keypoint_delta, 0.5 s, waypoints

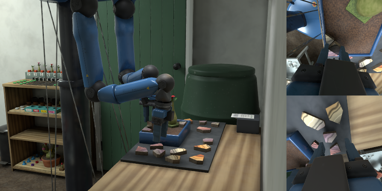R 63 443 1304, -9 99 5, -42 0 -91, 61. L 30 435 1523, 0 100 1, 86 0 -52, 33. Base. Camera 546, 0 20 98, 100 1 0

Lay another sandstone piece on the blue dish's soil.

R499499497499501499499500499 L500505495471500517527500482 B500500500
